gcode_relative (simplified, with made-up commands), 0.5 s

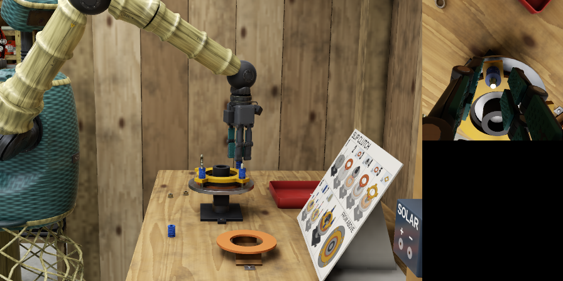R 753 -109 170, -1 -1 -100, 53 -85 0, 33. Base. Camera 881 -1688 512, -13 97 -19, 99 14 1

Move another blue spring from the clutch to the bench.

G91 G1 X0.3 Y0.1 Z-15.5 A-0.3 B-0.3 C0.0 S1.3
